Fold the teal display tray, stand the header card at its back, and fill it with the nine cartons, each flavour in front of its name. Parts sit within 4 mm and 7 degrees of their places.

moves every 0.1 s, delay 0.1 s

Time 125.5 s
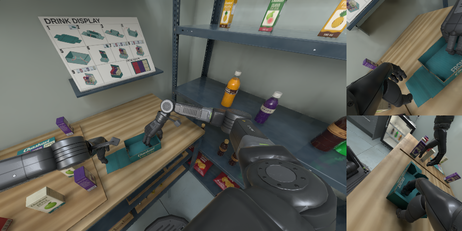C541 R476629349499600500419499442045t515517624i524576625m506578625r490540566l478539559e566579338 L427615320500600501537501407046t515484625i521423625m504423625r488422622l472420609e380550242 E466540

Rm500495500 Lt500502500i500497501m500502499r500501500
Ri500501500m500494500 Lt500509501i498489502m500514492r500509497l500503500
Ri500502501 Lt500519501i496480501m501526477r501525484l503520495
Lt500524499i495479499m502530460r502537461l506536479
Rm500494501 Lt500520497i496483496m502519458r502528454l506536458
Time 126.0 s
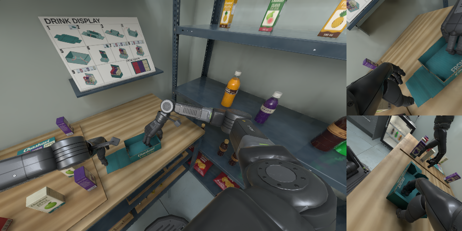C541 R476629349499600500419499442044t515517624i524576625m506576625r490540566l478539559e566579338 L427615320500600501538501407057t515497626i518407627m505443610r488440613l474433607e380550242 E466540

Ri499501501 Lm501508476r502513465l502520457
Rm500501500 Lm501503491r501501481l501505472
R502506499 Lm500500497l501500492
Ri500501500m501502500 Lt501500500i499500500r500499496l501500497
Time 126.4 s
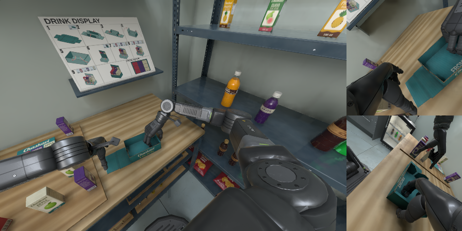C541 R476629349499600500418499442042t515517624i523576626m506573625r490540566l478539559e566579338 L427615320500600501538501407069t515512623i515399625m506457577r490460569l478461562e380550242 E466540

Rm500503500 L500500500498504500500t501494501i500506500
L499501500495510500500t500488501i500511500m500500499
L498502500493517499500t500486500i500511498
Rm500502500 L498503501491523499500t500487496i500511490e500491499
